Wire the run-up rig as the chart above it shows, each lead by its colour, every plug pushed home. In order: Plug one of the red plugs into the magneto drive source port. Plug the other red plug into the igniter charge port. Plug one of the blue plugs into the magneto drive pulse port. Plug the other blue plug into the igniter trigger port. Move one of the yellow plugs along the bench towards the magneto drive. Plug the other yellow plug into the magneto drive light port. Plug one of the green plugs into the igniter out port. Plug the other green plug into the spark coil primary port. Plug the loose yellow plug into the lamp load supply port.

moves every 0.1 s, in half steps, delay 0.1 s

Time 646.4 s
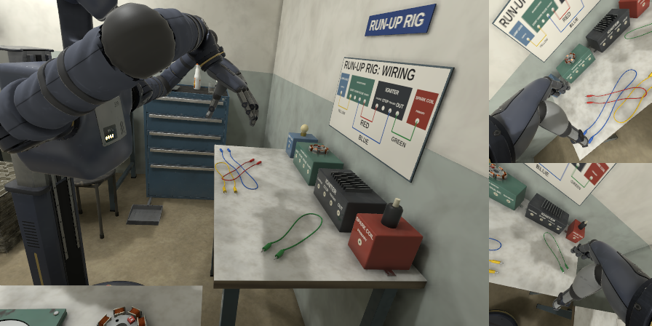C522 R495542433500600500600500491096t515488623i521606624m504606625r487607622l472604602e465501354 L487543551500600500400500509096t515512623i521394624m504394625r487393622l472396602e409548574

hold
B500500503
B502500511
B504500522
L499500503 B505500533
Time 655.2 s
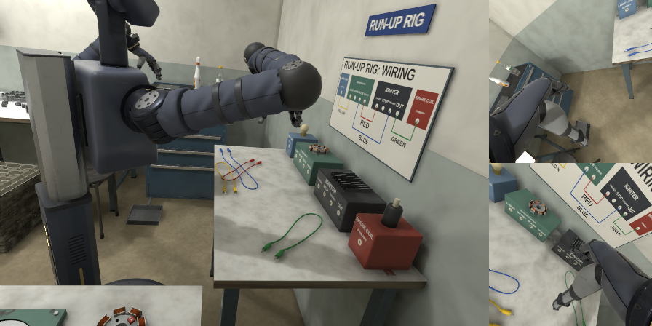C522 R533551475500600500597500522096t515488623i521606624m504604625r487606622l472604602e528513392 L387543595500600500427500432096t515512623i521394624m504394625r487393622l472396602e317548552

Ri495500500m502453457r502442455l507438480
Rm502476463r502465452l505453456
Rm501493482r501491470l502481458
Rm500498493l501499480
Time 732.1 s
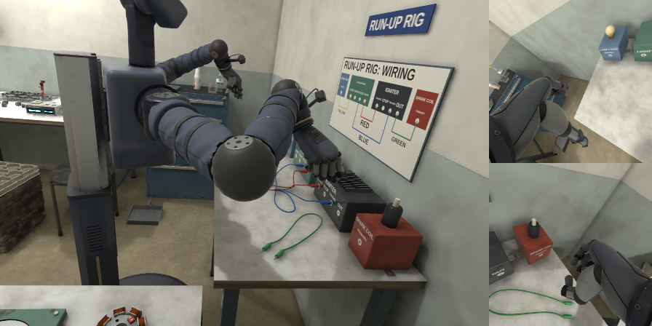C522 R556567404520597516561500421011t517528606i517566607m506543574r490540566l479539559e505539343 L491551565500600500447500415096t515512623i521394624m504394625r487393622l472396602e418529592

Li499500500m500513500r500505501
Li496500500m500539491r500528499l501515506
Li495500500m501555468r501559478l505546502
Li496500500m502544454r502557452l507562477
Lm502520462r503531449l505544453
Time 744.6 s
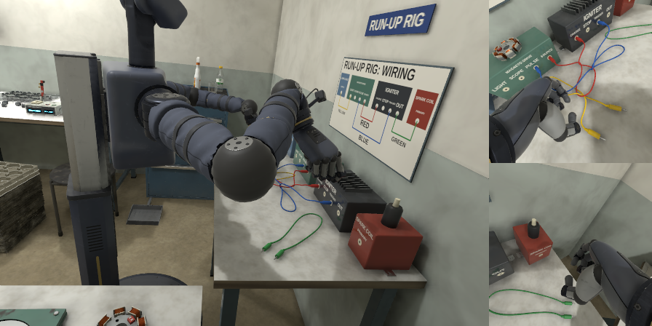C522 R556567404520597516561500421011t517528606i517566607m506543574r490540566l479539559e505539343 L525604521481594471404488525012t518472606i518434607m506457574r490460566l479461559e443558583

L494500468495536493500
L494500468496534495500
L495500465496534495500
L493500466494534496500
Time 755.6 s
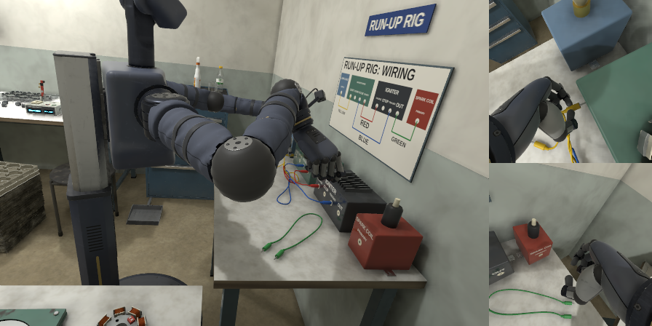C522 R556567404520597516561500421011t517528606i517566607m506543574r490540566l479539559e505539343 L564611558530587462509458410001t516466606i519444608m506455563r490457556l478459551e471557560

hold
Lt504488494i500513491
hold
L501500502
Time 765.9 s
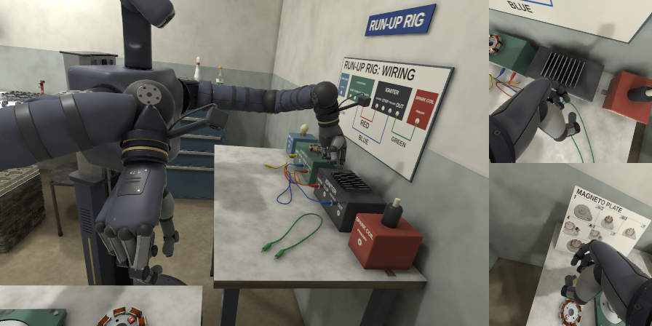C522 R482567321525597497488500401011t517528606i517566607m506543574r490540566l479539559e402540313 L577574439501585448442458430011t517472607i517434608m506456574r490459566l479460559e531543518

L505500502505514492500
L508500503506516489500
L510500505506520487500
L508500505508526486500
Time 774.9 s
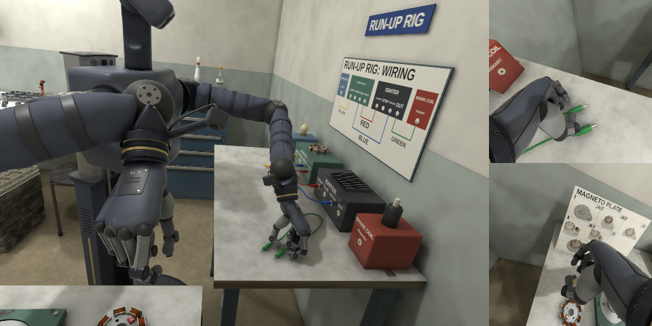C522 R482567321525597497488500401011t517528606i517566607m506543574r490540566l479539559e403540313 L538621397470593478421488559011t517471607i517434608m506456574r490459566l479460559e533550500

L500512500
L501506502
hold
hold
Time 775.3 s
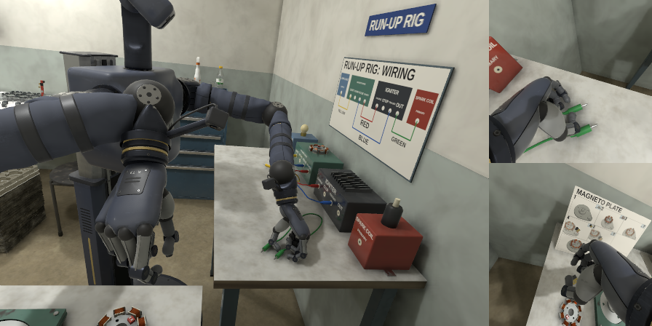C522 R482567321525597497488500401011t517528606i517566607m506543574r490540566l479539559e403540313 L539622397470593478420488559011t518471607i517434608m506456574r490459566l479460559e532551500

Lt500501500
L500502500
hold
Lt499496500i500504501
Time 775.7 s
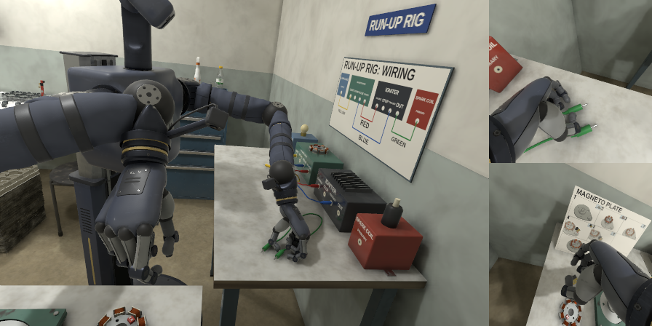C522 R482567321525597497488500401011t517528606i517566607m506543574r490540566l479539559e403540313 L539623397470593478420488559012t518472607i517434607m506456574r490459566l479460559e532551500

L498502501t500495500
Li501505500
Li501505500
Lt500498500i501505500
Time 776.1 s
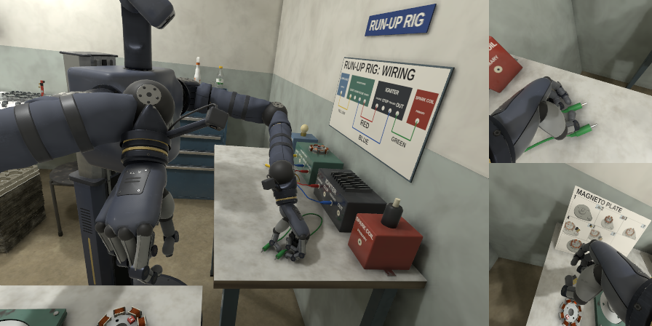C522 R482567321525597497488500401011t517528606i517566607m506543574r490540566l479539559e403540313 L538623397470593478420488559005t518468607i518439608m506456574r490459566l479460559e532551500

Li500505500
Lt500497500i500505500
Lt500499499i500502499
Lt500494496i501505496m500500497r500500498l500500498
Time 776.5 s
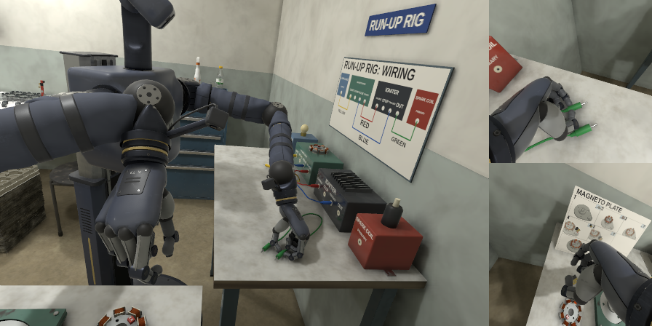C522 R482567321525597497488500401011t517528606i517566607m506543574r490540566l479539559e403540313 L538623397470593478420488559001t518466607i518444608m506456574r490459566l479460559e532552500

Lt501490493i502509493r500500497
Lt501489494i502510494m500500497r500500497l501500497
L500492500t501492496i502508496m500500497r500500497
L500482500t500495498i501505498m500500497r500500497l501499498
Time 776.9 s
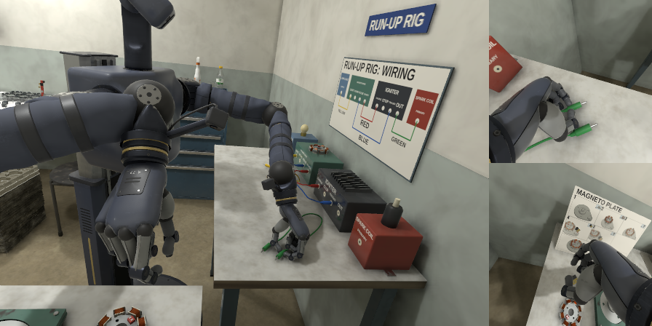C522 R482567321525597497488500401011t517528606i517566607m506543574r490540566l479539559e403540313 L538623397470593478420488559000t518465606i519444607m507456571r490459563l479460556e532552500

L500474500m500500497r500500497l500500498
L500470500i500506497m500500497r500500497l500500498
L500464500m500500497l500500498
L500462500m500500497r500499497l500499498
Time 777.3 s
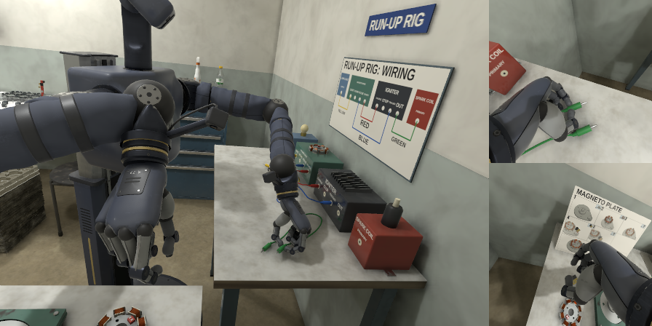C522 R482567321525597497488500401011t517528606i517566607m506543574r490540566l479539559e403540313 L538617397470593478420488559000t518465606i519444608m507456567r490459559l479460554e533549501

L500476500
Lm500499498l500499499
Lm500499498r499499499l500499499
hold
L501498502500498500500
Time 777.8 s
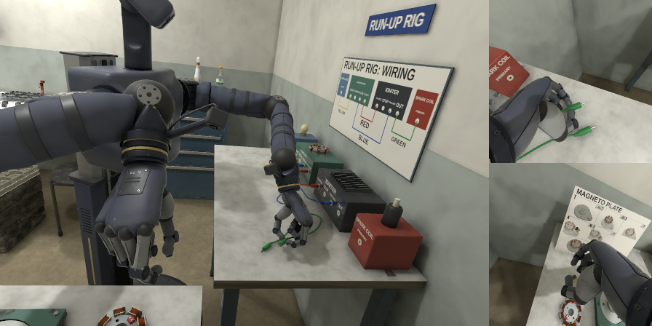C522 R482567321525597497488500401011t517528606i517566607m506543574r490540566l479539559e403540313 L539613397470593478420488559001t518465606i519444608m507455563r490458557l478459551e533546501

L505488507501488502500
L510476513503478503500
L514468518503472503500
L514464520501468504500
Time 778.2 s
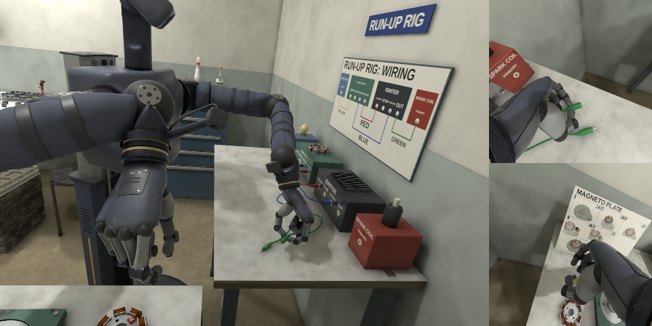C522 R482567321525597497488500401011t517528606i517566607m506543574r490540566l479539559e403540313 L540609399471593476414486550001t518465606i519444608m507455563r490458556l478458551e533543503

L515470522501464504500
L515482522503464503500
L512490521504466505500
L512496519502464506500
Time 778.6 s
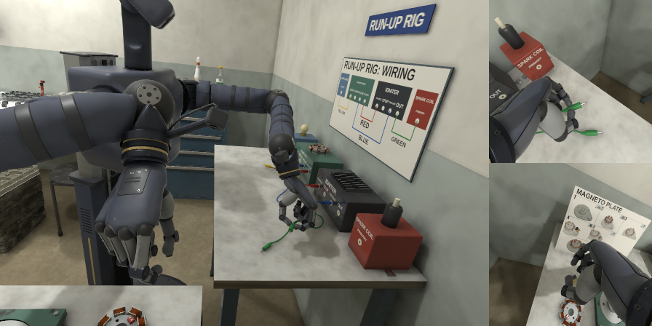C522 R482567321525597497488500401011t517528606i517566607m506543574r490540566l479539559e403540313 L544604404476592470405483525001t518465606i519444608m507455563r490458556l478458551e533541504

L512500519501464504500
L511502522501466504500
L509502522502464506500
L511502522500464506500
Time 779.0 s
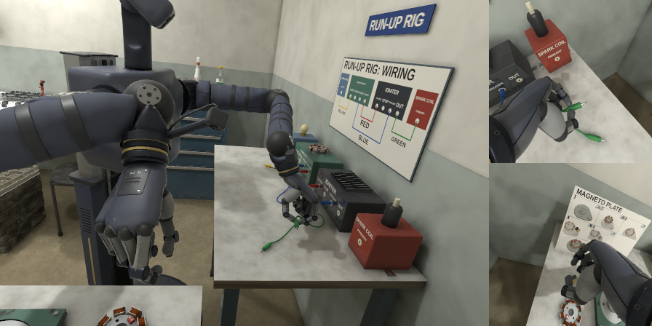C522 R482567321525597497488500401011t517528606i517566607m506543574r490540566l479539559e403540313 L546604407481592465402480502001t518465606i519444608m507455563r490458556l478458551e533541504

L510502520500464504500
L511502522500464504500
L510500520500466504500e500496496
L511500522500464506500e500494494
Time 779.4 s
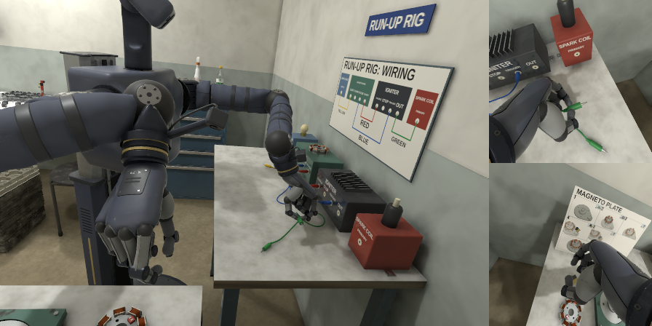C522 R482567321525597497488500401011t517528606i517566607m506543574r490540566l479539559e403539313 L549604412488591460407476471001t518465606i519444608m507455563r490458556l478458551e533541504

L510502520500464506500
L510502520500466504500
L512502519497464503500
L512502521497464503500
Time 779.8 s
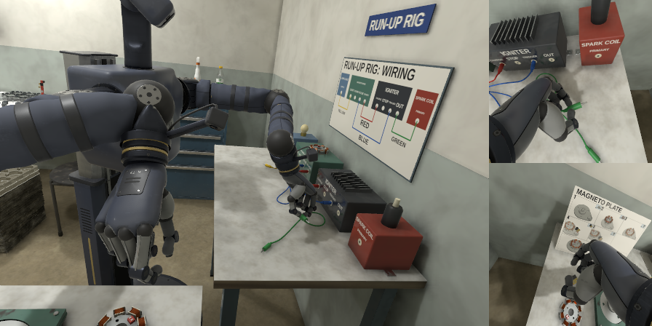C522 R482567321525597497488500401011t517528606i517566607m506543574r490540566l479539559e402539313 L551604416495590458418472450001t518465606i519444608m507455563r490458556l478458551e533541503

L511500522498464505500
L511500522498464505500t500496498r500499499
L510502520497464503500
L510502520497464503500
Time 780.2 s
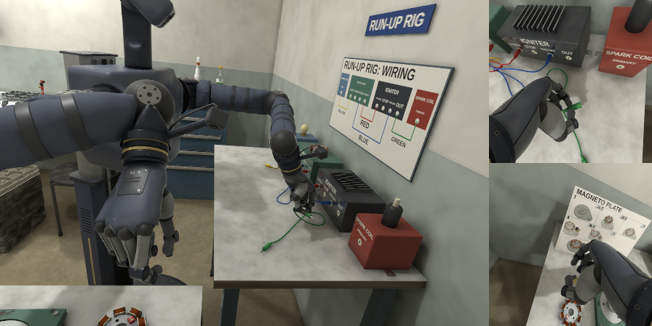C522 R482567321525597497488500401011t517528606i517566607m506543574r490540566l479539559e402539313 L554604421504589455436468430001t518465606i519444608m507455563r490458556l478458551e533542503

L510502520497464503500
L510500520497464503500
L510500520496464501500
L510502520496466501500
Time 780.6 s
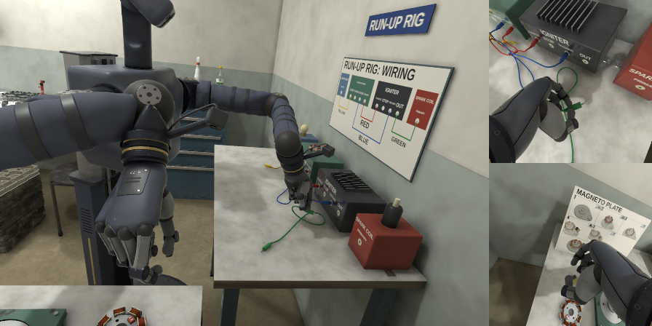C522 R482567321525597497488500401011t517528606i517566607m506543574r490540566l479539559e402539313 L557605425515588456458465416001t518465606i519444608m507455563r490457556l478458551e533544503

L510502520496464501500
L510502520494464502500
L510502520494464502500
L510502520496464501500
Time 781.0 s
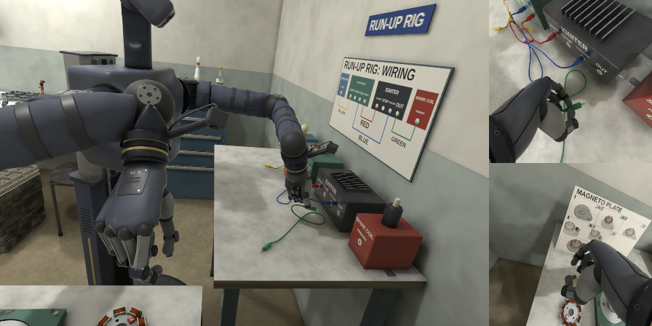C522 R482567321525597497488500401011t517528606i517566607m506543574r490540566l479539559e402539313 L559605429525587458483462409001t518465606i519444608m507455563r490457556l478458551e533545503

L511502517496468500500
L514504514496472500500
L520510514498478501500
L525514510498488501500
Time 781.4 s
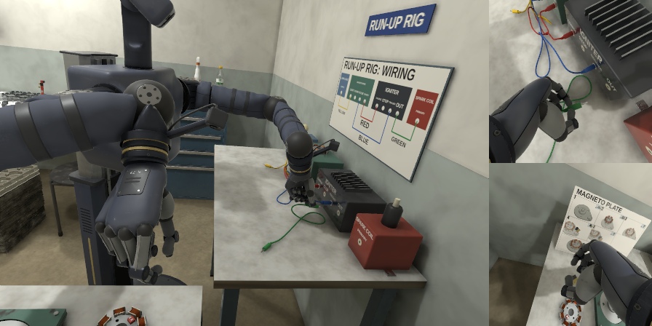C522 R482567321525597497488500401011t517528606i517566607m506543574r490540566l479539559e402539313 L563606433535586463506458409001t518465606i519444608m507455563r490457556l478458551e533547504

L530516505t500496499i501507496
L532518505500498500500
L529518504
L525514503
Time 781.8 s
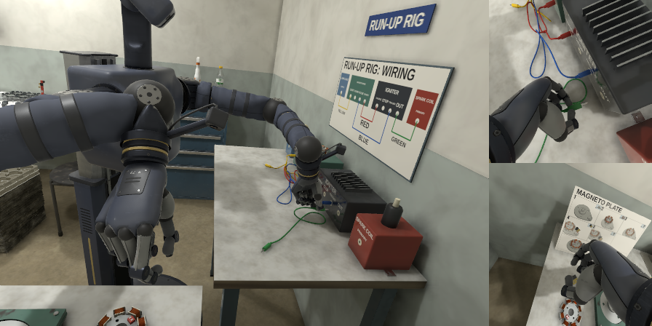C522 R482567321525597497488500401011t517528606i517566607m506543574r490540566l479539559e402539313 L569609435537586464512458410001t518466606i519445608m507455563r490457556l478458551e533549503

L514508503
hold
L501498502499500498500
L500498500
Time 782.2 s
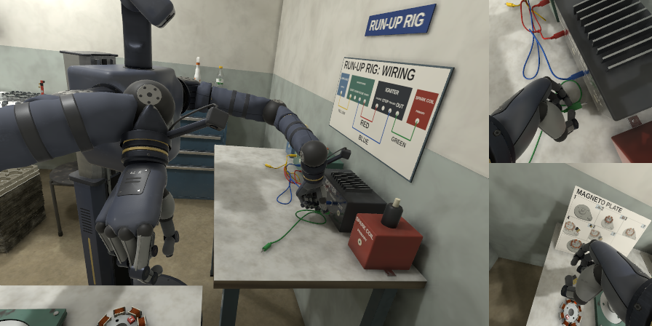C522 R482567321525597497488500401011t517528606i517566607m506543574r490540566l479539559e402539313 L572611435537586465512458410001t518466607i519445608m507455563r490457556l478458551e533550502

L502500499
L511500500500496494500
L518500502500494489500
L515500501502496493500
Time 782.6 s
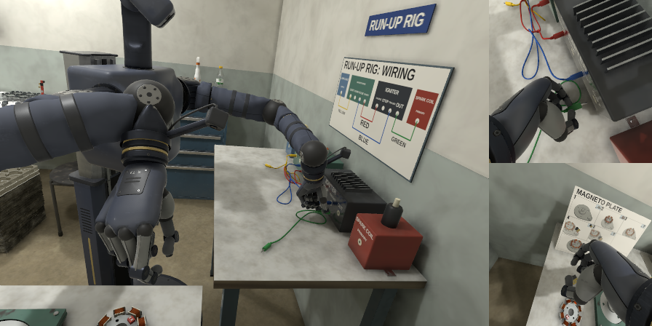C522 R482567321525597497488500401011t517528606i517566607m506543574r490540566l479539559e402539313 L574611436539585465512457410001t518466607i519445608m507455563r490457556l478458551e533550502

L511500502501498497500
L509500501
L509500501
L509500501
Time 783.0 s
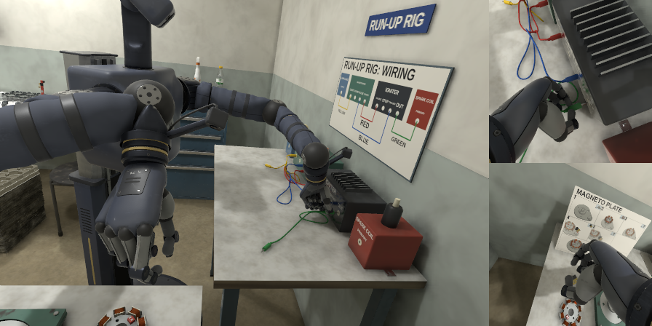C522 R482567321525597497488500401011t517528606i517566607m506543574r490540566l479539559e402539313 L577611436543584466512457410001t518466607i519445608m507455563r490457556l478458551e533550501

L507500502
hold
Lt500494498
L503500501t501493497i502508495
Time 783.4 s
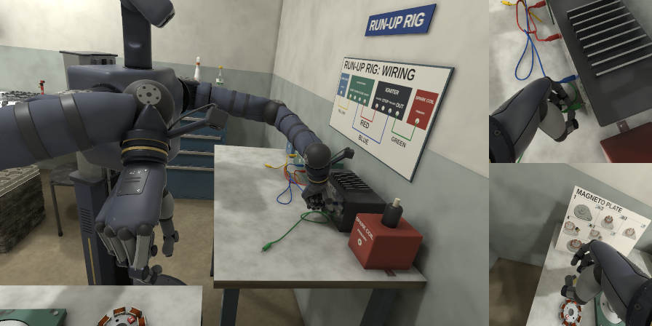C522 R481567321525597497488500401011t517528606i517566607m506543574r490540566l479539559e402539313 L578611436543584466512457410001t517466607i519445608m507455563r490457556l478458551e533550501

Lt501492496i502509494
Lt501488494i502511492
L504500500t502482490i503517488m500500501r500500501
L509500501t503479488i503519486
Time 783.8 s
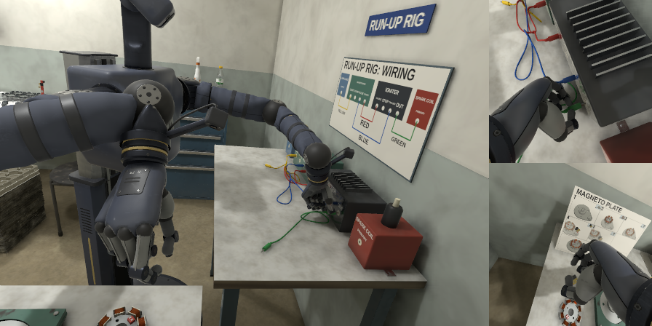C522 R481567321525597497488500401011t517528606i517566607m506543574r490540566l479539559e402539313 L578611436543584466512458410001t517466607i521444608m507455563r490457556l478458551e533550501

L513498499t503478487i502520485
L514500499m500500499r500499499
L517500500
L518500502
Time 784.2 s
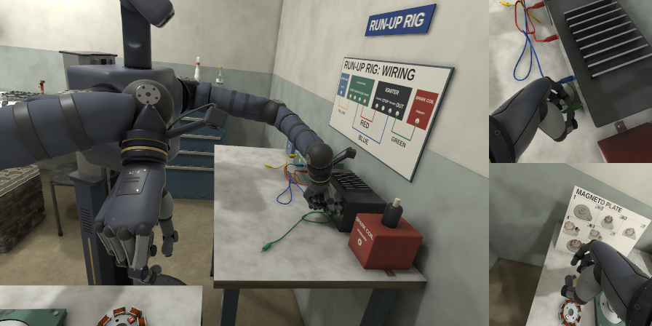C522 R481567321525597497488500401011t517528606i517566607m506543574r490540566l479539559e402539313 L579611436543584466512458410000t516465607i519444608m507455563r490457556l478458551e533550500

L520500503
L522500500
L520502501
Lt506481489i505521483
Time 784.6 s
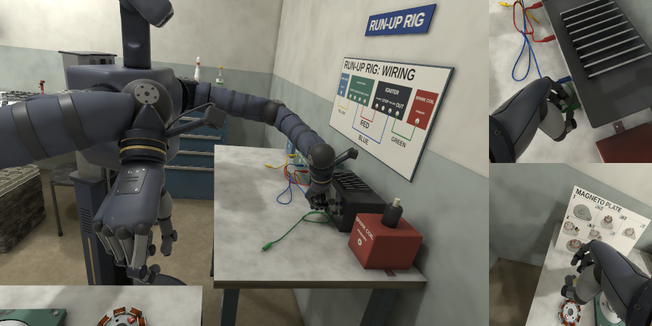C522 R481567321526597497488500401011t517528606i517566607m506543574r490540566l479539559e402539313 L581611436542584466512458410000t515464606i519444609m507455563r490457556l478458551e532550499

hold
L511498502
hold
L507498502
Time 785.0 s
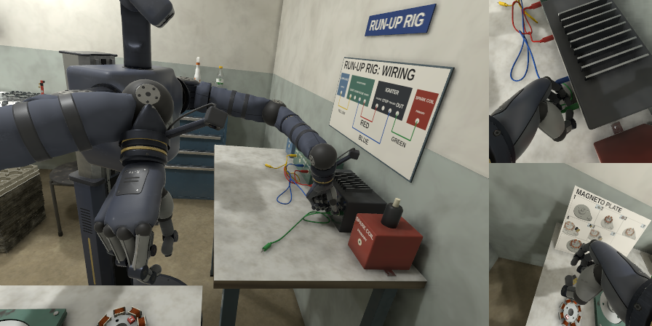C522 R481567321526597497488500401011t517528606i517566607m506543574r490540566l479539559e402539313 L582612436543584466512458410000t514464606i518444609m507455563r490457556l478458551e533550499

L501498502
L494498502
L493500503
hold
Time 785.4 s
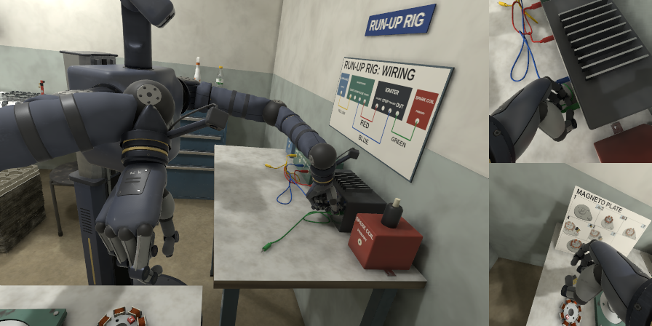C522 R482567321525597497488500401011t517528606i517566607m506543574r490540566l479539559e402539313 L581611436543584466512458410000t516464606i518444609m507455562r490457556l478458551e533549500

L494498502
hold
Lt505480488
hold
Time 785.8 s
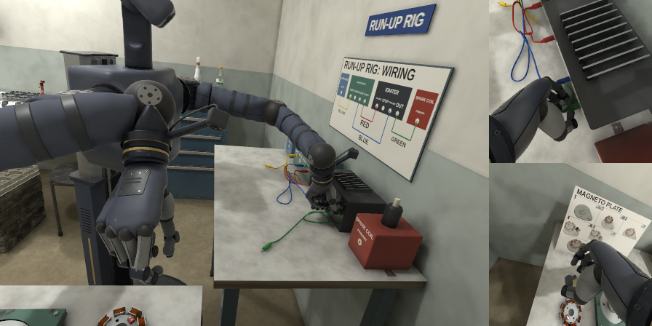C522 R482567321525597497488500401011t517528606i517566607m506543574r490540566l479539559e402539313 L581611436543584466512458410000t516465607i519445609m507455562r490457556l478458551e533549500

hold
L498500501t504484492i504516488
L498496501t501494498i501506497
L491484505t500501500i500499500
L480470508t500502500i500498500
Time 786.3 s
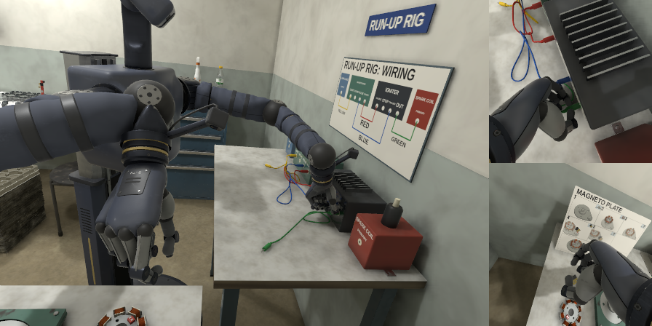C522 R482567321525597497488500401011t517528606i517566607m506543574r490540566l479539559e402539313 L581611436543584466512458410000t517465607i518444609m507455562r490457556l478458551e533549501

L461458504498502501500t500504501i500497499
L445454498499504503500t500508500i499490499m500501503r500502502l500501502
L437456488501506504500t500505500m500501506r500501503l500501503
L435462482502510506500t500502499m500500506r500502507l501503504
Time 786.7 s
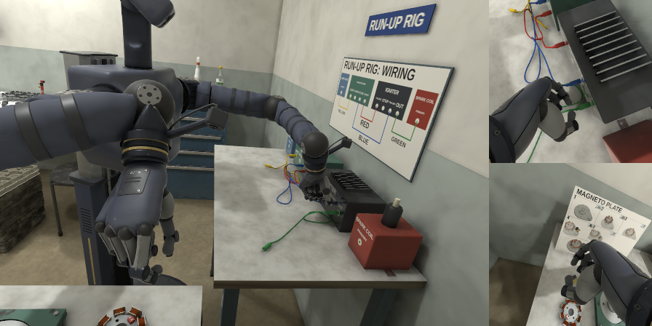C522 R482567321525597497488500401011t517528606i517566607m506543574r490540566l479539559e402539313 L573603437542584465511457410007t517470608i518439608m507456563r490457556l478459551e533546505

L448474482503518503500t501500499i500499500m500500506r500500504l501501505
L464486486505526502500m500500506r500500504
L477496490505530502500r500500502l500500503
L485502489505532502500r500500502
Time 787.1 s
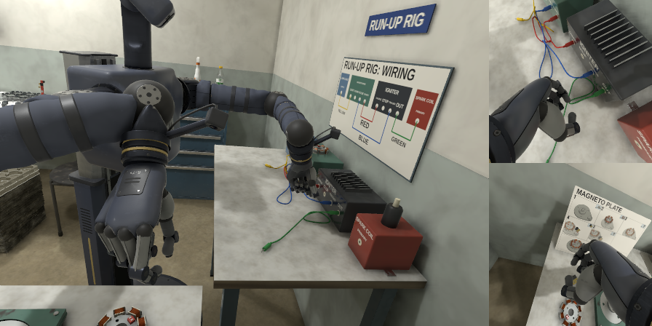C522 R482567321525597497488500401011t517528606i517566607m506543574r490540566l479539559e402539313 L561597433535586462500459409011t517472606i518434608m507456572r490458563l479460557e533542505

L489504487506534500500l500500502
L489504487506534498500r500501501
L487504488506534498500r500501501
L487504488508534499500r500501501
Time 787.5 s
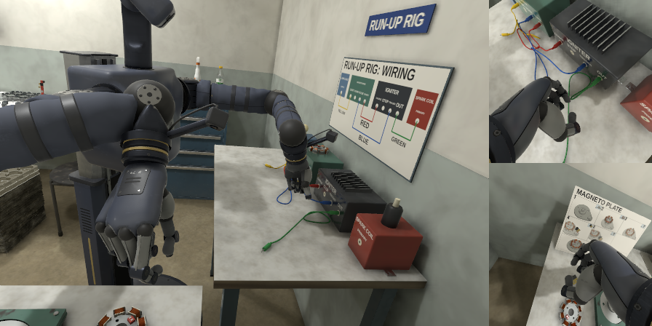C522 R482567321525597497488500401011t517528606i517566607m506543574r490540566l479539559e402539313 L558598430525587458476463410011t518472606i518434608m507456574r490459565l478461559e533541505

L487502488506534498500
L487504488506534498500
L489504487505534496500
L489504487505532496500
